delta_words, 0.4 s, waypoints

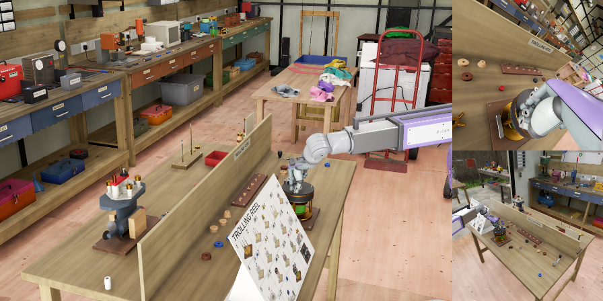R 247 763 1596, 0 100 0, -35 0 94, 9, tips 15 34 122, 24 58 122, 6 58 122, -8 28 64, -17 31 57. Base. Camera 907, 0 36 93, 100 0 0

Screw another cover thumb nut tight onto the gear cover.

R up 2 away 1 tipaway 1 cw 45 close 9t500504499i500498500m500499500r500500499l500500501 B500500500
